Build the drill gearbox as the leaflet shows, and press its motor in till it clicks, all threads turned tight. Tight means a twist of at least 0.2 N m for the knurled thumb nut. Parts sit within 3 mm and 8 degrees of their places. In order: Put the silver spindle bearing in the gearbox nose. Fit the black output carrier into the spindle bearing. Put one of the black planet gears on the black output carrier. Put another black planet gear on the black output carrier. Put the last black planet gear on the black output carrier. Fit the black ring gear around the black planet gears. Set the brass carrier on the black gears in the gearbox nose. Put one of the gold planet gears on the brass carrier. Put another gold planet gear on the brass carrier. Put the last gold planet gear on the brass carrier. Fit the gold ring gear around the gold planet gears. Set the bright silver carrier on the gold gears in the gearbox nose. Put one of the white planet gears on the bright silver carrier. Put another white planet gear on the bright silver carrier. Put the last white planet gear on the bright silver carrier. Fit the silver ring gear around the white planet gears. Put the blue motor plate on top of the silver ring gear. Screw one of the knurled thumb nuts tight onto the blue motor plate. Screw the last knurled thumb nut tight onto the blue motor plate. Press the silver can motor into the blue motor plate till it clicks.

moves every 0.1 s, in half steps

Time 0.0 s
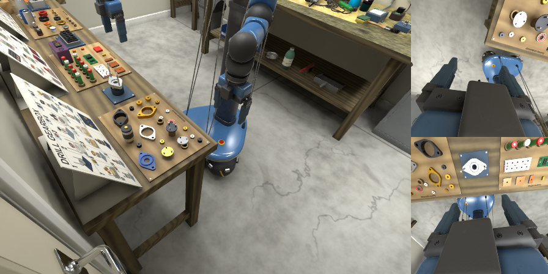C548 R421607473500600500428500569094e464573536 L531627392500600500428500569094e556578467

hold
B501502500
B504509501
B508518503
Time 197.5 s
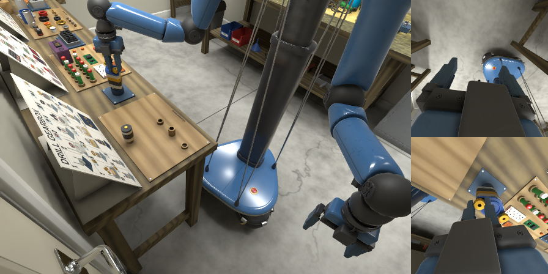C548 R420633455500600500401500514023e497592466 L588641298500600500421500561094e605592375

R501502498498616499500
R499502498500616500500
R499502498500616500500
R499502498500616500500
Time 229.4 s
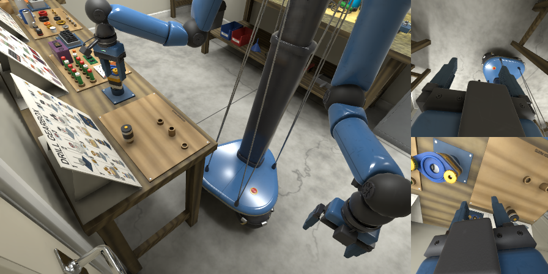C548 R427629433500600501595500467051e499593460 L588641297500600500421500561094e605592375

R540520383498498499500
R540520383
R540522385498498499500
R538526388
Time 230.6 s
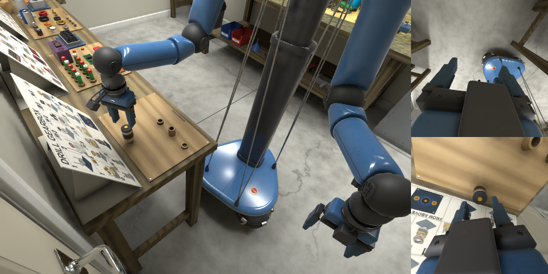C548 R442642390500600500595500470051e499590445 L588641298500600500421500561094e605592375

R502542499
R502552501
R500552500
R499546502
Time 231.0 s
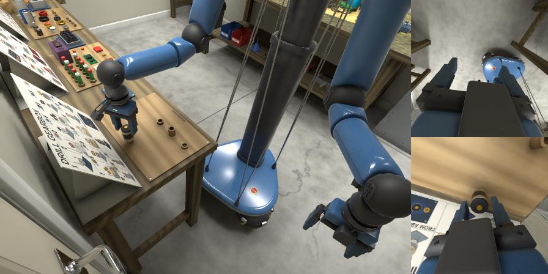C548 R442653390500600500595500470051e500590445 L588641297500600500421500561094e605592375

R500538500
R500520500
hold
R500500500
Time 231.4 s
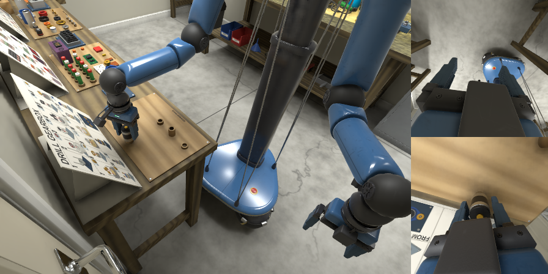C548 R442659390500600500595500470051e499589445 L588641297500600500421500561094e605592375

hold
R500500500498500499474
hold
hold
hold
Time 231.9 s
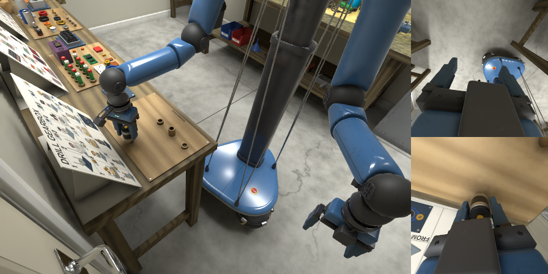C548 R442659390500600499595500470039e499589445 L588641297500600500421500561094e605592375

hold
hold
R502494501
R502474501
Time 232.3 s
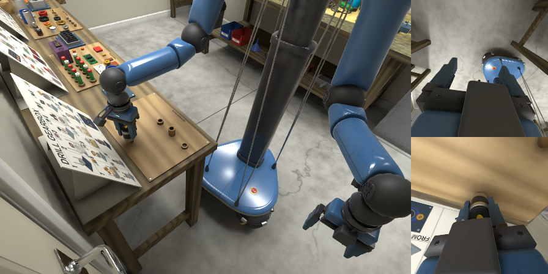C548 R442658390500600500595500470037e499590445 L588641297500600500421500561094e605592375

R498448506500498500500
R487430529500492500500
R475424559500484500500
R467432586500478500500
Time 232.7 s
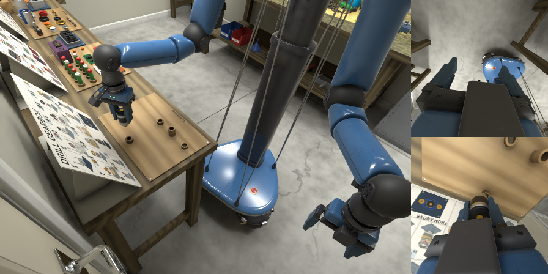C548 R438643399500600499598500478037e500591449 L588641297500600500421500561094e605592375

R460442603502474501500
R456448610502472501500
R455452612502472501500
R455452612501470502500
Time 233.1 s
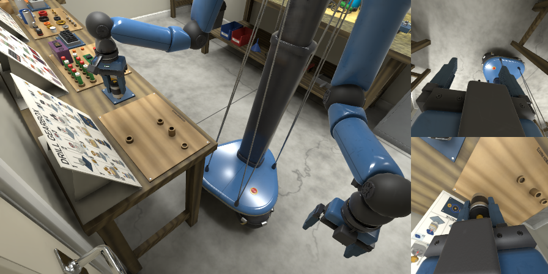C548 R429632423499600499600501499037e499592457 L588641297500600500421500561094e605592375

R453450611501470504500
R453452611500472508500
R451456613499470510500
R453464611501470509500
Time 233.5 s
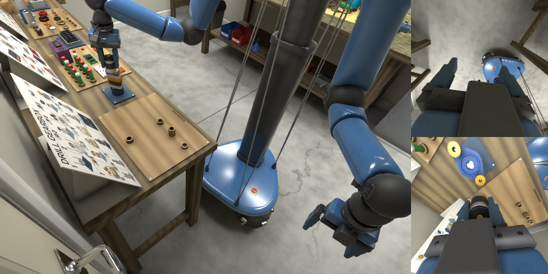C548 R418622448494600497597507522037e496592463 L588641297500600500421500561094e605592375

R458476604505474506500
R471502573506482495500
R486522540504490487500
R495520515
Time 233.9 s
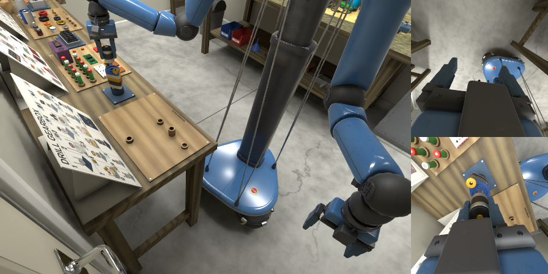C548 R413623462499600499594501534037e490590468 L588641298500600500421500561094e605592375

hold
R502498501500500500500
hold
hold
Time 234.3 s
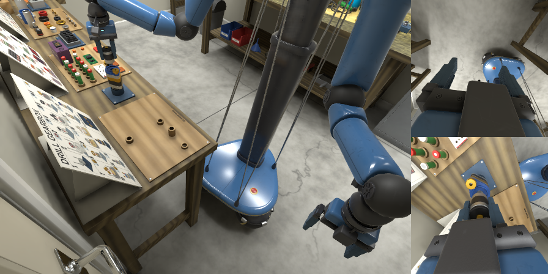C548 R413624462499600500594501534037e490590468 L588641297500600500421500561094e605592375

R500498500
R501504498
R501516498501500498500
R501522498
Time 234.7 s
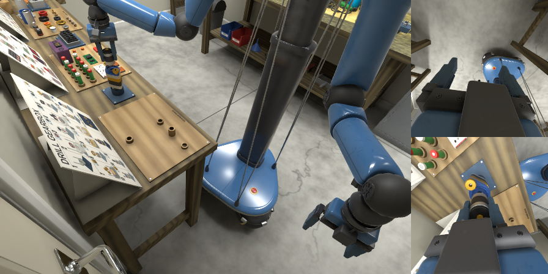C548 R413626461500600500594500534037e490590468 L588641297500600500421500561094e605592375

R500518500
R502518501
R502528501
R500526500
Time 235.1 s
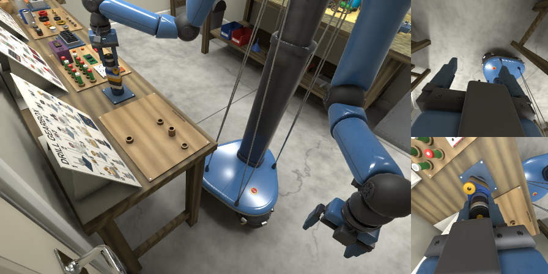C548 R413632462500600500594500534037e491590468 L588641297500600500421500561094e605592375

R500510500
R500502500
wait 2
R500508500
R500514500
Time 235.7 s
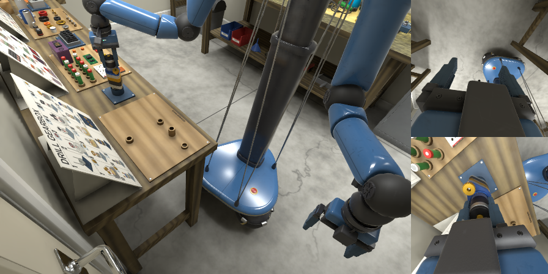C548 R413632461500600500594500534037e491590468 L588641297500600500421500561094e605592375

R500520500
R500526500
R500528500
hold
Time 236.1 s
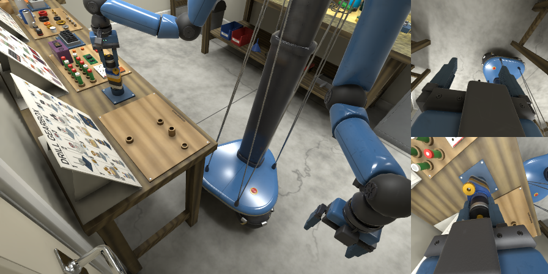C548 R413632461499600500594501534037e491590468 L589641297499600500421500561094e605592375

R500516500
R500504500
R500502500
hold
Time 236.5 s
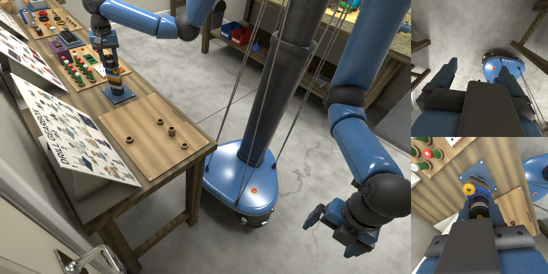C548 R413632461500600500594500534037e491591468 L588641298500600500421500561094e605592375

hold
R500512500
R500522500
R500530500
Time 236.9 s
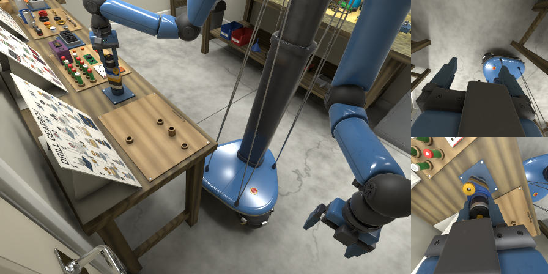C548 R413632461499600500594501534037e491590468 L588641297500600500421500561094e605592375

R500536500
R500540500
R501540498
hold
R501538498
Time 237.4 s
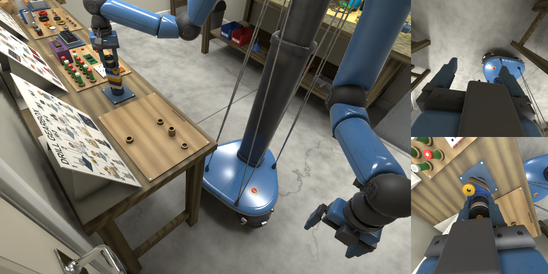C548 R413633462499600500594501533037e491590468 L589641298499600500421500561094e605592375

R500522500
R500506500
R501502498
hold
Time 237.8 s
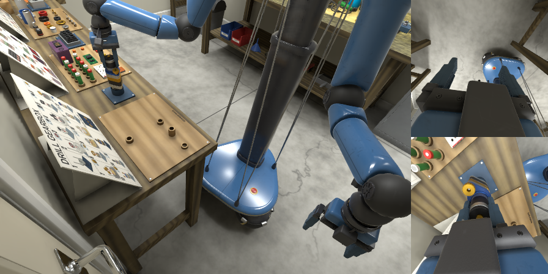C548 R413633462499600500594500533037e492591468 L588641297500600500421500561094e605592375

hold
hold
R501504498499500498513
hold
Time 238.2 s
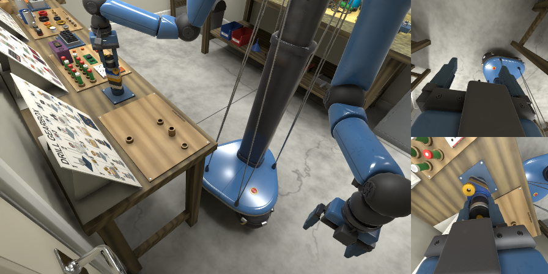C548 R413633462500600500594500533037e492591468 L588641298500600500421500561094e605592375

hold
hold
hold
hold
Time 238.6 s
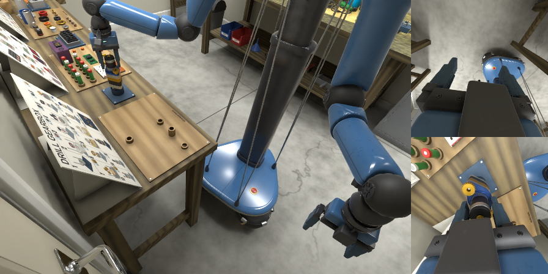C548 R413633461500600500594500533050e492591468 L588641297500600500421500561094e605592375

R499494502499500502500
R499478502500500506500
R498456501499500510500
R496430499498500514500
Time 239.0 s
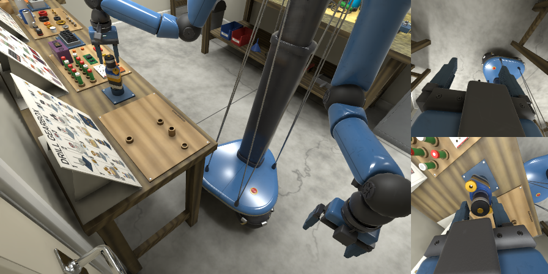C548 R413628461496600499594504533050e492591468 L588641297500600500421500561094e605592375

R499418498499496516500
R509446490502478513500
R523482480504458507500
R535504469508436502500
